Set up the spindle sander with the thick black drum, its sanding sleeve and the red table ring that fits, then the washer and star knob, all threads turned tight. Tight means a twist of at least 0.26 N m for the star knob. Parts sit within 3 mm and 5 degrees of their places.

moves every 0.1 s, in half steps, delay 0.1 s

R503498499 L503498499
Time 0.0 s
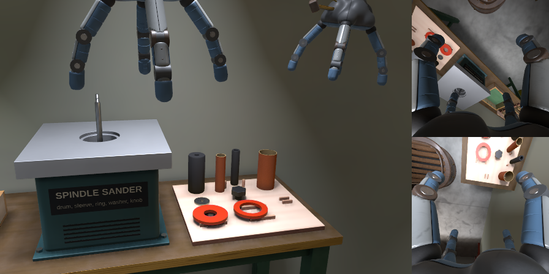C517 R582523472489599499537505593195t500390679i609500679m500609679r391500679e690466445 L480517382502600504527504404196t500610679i610500679m500390679r390500679e435472287

B503496496
B512486485
B521474473
B528466464
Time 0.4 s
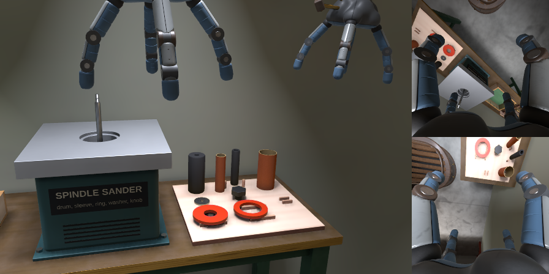C517 R589522476490600500540504592195t500390679i609500679m500609679r391500679e694466446 L484517388503600505524504403196t500610679i610500679m500390679r390500679e436472293

B529463462
B526468467
B517479478
B506492491
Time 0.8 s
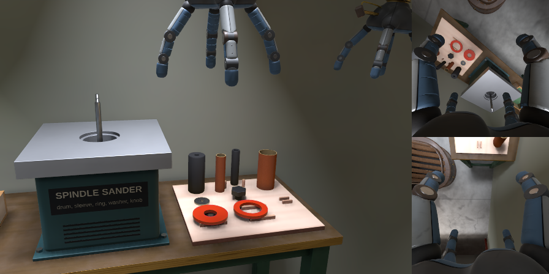C517 R623524495488599500550506587195t500390679i609500679m500609679r391500679e721466450 L509516419502600503513503401196t500610679i610500679m500390679r390500679e448472328

hold
hold
R498500499
L511500511
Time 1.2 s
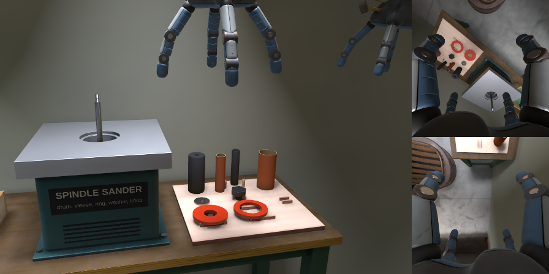C517 R620522491490599501550504587195t500390679i609500679m500609679r391500679e724466450 L506516416504600504513504401196t500610679i610500679m500390679r390500679e450472330

hold
hold
hold
hold
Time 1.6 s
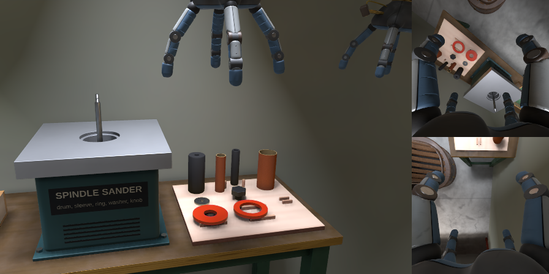C517 R623523494489599500550505586195t500390679i609500679m500609679r391500679e725466450 L509517419503600504513503401196t500610679i610500679m500390679r390500679e450472332

hold
L500500500t500497500i497500500m500504500r503500500e496486509
L503502508t500491500i491500500m500509500r509500500e495476513
L502506516499498502500t500488500i488500500m500512500r512500500e493466519
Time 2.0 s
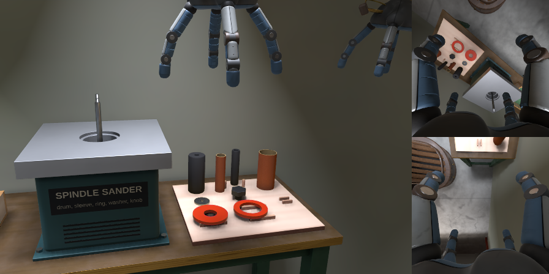C517 R622523493489599501550505587195t500390679i609500679m500609679r391500679e724466451 L508517418503600504513503401196t500608679i608500679m500393679r392500679e450471331

L501510526500496500500t500490500i489500500m500511500r511500500e495476524
L496514537500494500500t500493500i489500500m500511500r511500500e499496536
L491518550500492500500t500495500i489500500m500511500r511500500e501506548
L490520558500492500500t500495500i489500500m500511500r511500500
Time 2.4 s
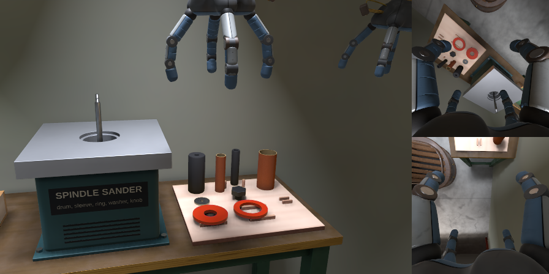C517 R622523493489599500550505586195t500390679i609500679m500609679r391500679e725466450 L507520426503600503517503401168t500595679i593500679m500407679r407500679e449466336

L490516565500492500500t500494500i489500500m500511500r511500500
L491512569501492503500t500492500i489500500m500511500r511500500
L492510570501490503500t500492500i489500500m500511500r511500500
L492508570502490501500t500491500i488500500m500512500r511500500e510498564
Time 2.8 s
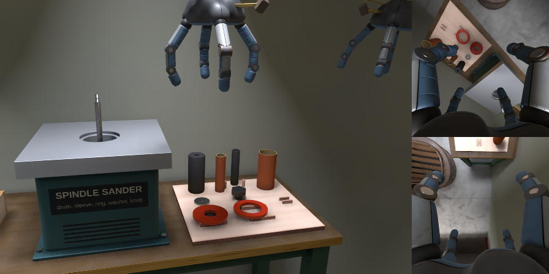C517 R622523493489599500550505586195t500390679i609500679m500609679r391500679e725466451 L504524441502600502523502403146t500587679i580500679m500421679r421500679e450468348

L490506571502492501500t500491500i488500500m500512500r512500500
L488508570501492503500t500491500i488500500m500512500r512500500
L489510569501490503500t500491500i488500500m500512500r512500500
L491512569502490501500t500491500i488500500m500512500r512500500e518502560
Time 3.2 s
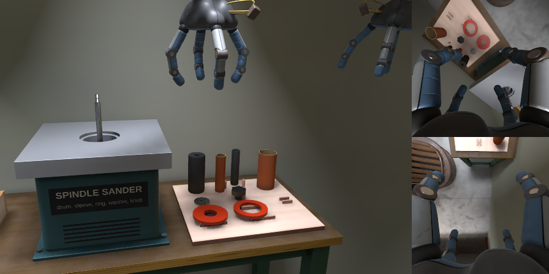C517 R622523493489599500550505586195t500390679i609500679m500609679r391500679e725466450 L501526457502600502530501405121t500576679i566500679m500435679r434500679e452468362

L491516567502490501500t500489500i488500500m500512500r512500500e518500558
L492522565501490503500t500488500i488500500m500513500r513500500e521506557
L491528563501492503500t500488500i487500500m500513500r513500500e523510556
L493534557502492501500t500487500i489500500m500506500r511500500e523510552
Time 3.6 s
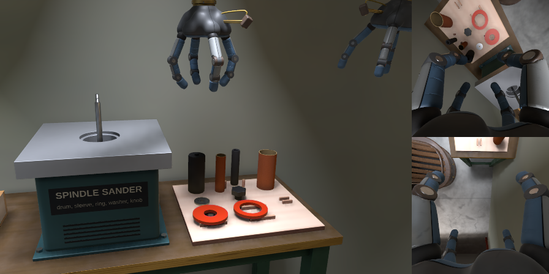C517 R622523493489599500550505586195t500390679i609500679m500609679r391500679e725466450 L498531473502600501537501407093t500562679i551500679m500449679r449500679e455468374

L493542551502490501500t500487500i494500500m500506500r506500500
L493550547502490501500t500487500i496500500r503500500
L496556539501492503500t500498499i495500499m500506499r505500499
L499562532501492503500t500495497i489500496m500512496r511500496
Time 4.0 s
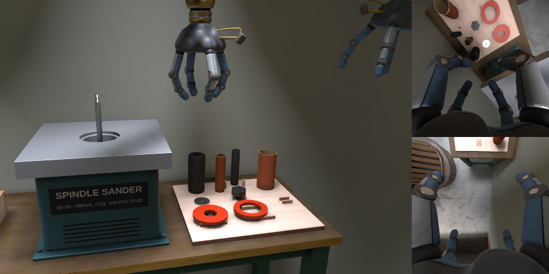C517 R622523493489599500550505586195t500390679i609500679m500609679r391500679e725466450 L496542484502600501544500410070t500546679i543500679m500456679r457500679e460472384

L499566525502490501500t500498499i499500499m500502499r502500499e529546526
L498568521502490501500t500492499i494500498m500506498r506500498
L501570515502492501500t500489498i490500496m500510496r510500496
L501570509501492503500t500487496i484500494m500516494r516500494
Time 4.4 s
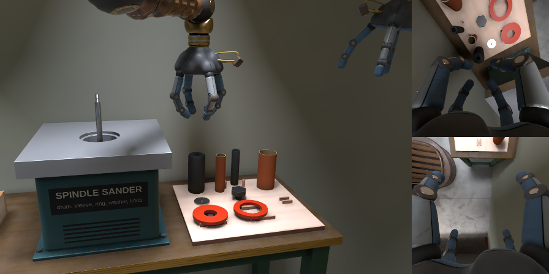C517 R622523493489599500550505586195t500390679i609500679m500609679r391500679e725466450 L495557491501600500550500413058t500541677i536500677m500464677r464500677e466480389

L500570506501490503500t500503502i508500503m500492503r492500503
L500566504500490500500i514500505r486500505e522528515
L501558503500492500500
L503544499501494503500
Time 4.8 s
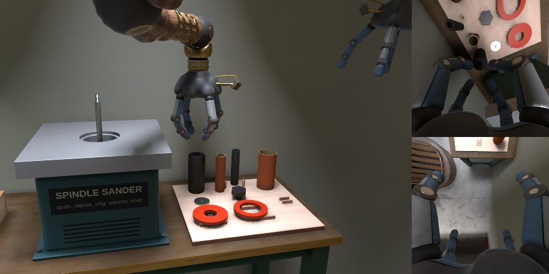C517 R622523493489599500550505586195t500390679i609500679m500609679r391500679e725466450 L495573493501600500556499417060t500541678i539500678m500461678r462500678e470488391

L503532499
L503518499502498501500
L503508497
hold
